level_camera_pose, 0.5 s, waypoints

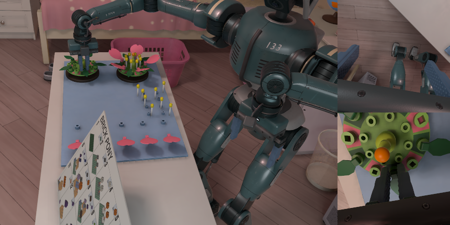R -272 790 1278, 0 100 0, 93 0 37, 14. L 271 600 656, 0 100 0, -64 0 77, 110. Base. Camera 858, 6 61 79, 99 -10 0
R432698569500600500593500537014 L568650414500600500436500577110 B500500500

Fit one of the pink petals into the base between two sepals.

R433695569500600500591500540043
